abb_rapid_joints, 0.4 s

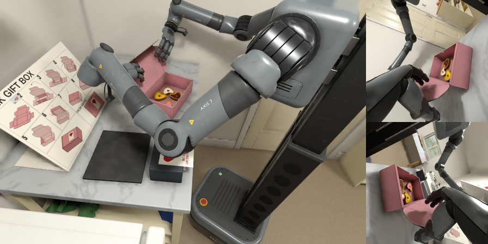R joints 44 28 -21 67 99 -91 -115, 616 -89 150, 25 52 -81, -67 70 25, 72, tips 17 4 124, 28 91 125, 6 93 125, -17 91 121. L joints 22 36 -8 92 95 -83 -102, 576 171 146, 40 -42 -81, 41 87 -25, 75, tips 17 -1 124, 28 -91 125, 6 -94 125, -17 -92 121. Torso joints 735. Base. Camera 33 660 646, 35 -61 -71, -84 -55 6
T_ROB_R: MoveAbsJ [44.1,28.2,-20.6,66.8,99.4,-91.2,-115.2], vmax, fine, tool0;
T_ROB_R: g_MoveTo 72.2;
T_ROB_R: Set_thumb [16.9,3.5,124.0];
T_ROB_R: Set_index [27.6,91.2,125.0];
T_ROB_R: Set_middle [5.6,93.2,124.5];
T_ROB_R: Set_ring [-16.5,90.7,120.9];
T_ROB_L: MoveAbsJ [22.0,35.7,-8.1,92.4,95.0,-82.7,-101.7], vmax, fine, tool0;
T_ROB_L: g_MoveTo 74.9;
T_ROB_L: Set_thumb [16.8,-1.3,124.1];
T_ROB_L: Set_index [27.6,-91.2,125.1];
T_ROB_L: Set_middle [5.6,-94.2,124.7];
T_ROB_L: Set_ring [-16.6,-91.9,120.8];
Set_torso [735.3];
Set_base [0.0,0.0,0.0];

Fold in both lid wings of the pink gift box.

T_ROB_R: MoveAbsJ [42.1,29.2,-20.5,71.1,98.7,-89.7,-112.4], vmax, fine, tool0;
T_ROB_R: g_MoveTo 65.1;
T_ROB_R: Set_thumb [16.9,4.5,123.9];
T_ROB_R: Set_index [27.6,86.2,124.8];
T_ROB_R: Set_middle [5.6,86.1,124.5];
T_ROB_R: Set_ring [-16.4,84.5,120.9];
T_ROB_L: MoveAbsJ [20.4,36.0,-7.9,95.4,94.0,-81.3,-99.5], vmax, fine, tool0;
T_ROB_L: g_MoveTo 64.6;
T_ROB_L: Set_thumb [16.8,-4.5,124.1];
T_ROB_L: Set_index [27.5,-86.0,125.0];
T_ROB_L: Set_middle [5.6,-86.1,124.7];
T_ROB_L: Set_ring [-16.7,-93.6,121.3];
